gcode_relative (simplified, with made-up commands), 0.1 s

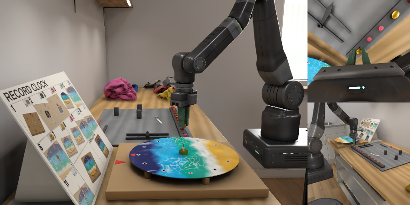R 471 100 61, 1 0 -100, -65 -76 -1, 17. Base. Camera 607 1142 344, -2 -98 -19, -100 3 0

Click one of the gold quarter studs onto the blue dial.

G91 G1 X7.6 Y14.0 Z14.1 A0.0 B0.0 C0.5 S7.6
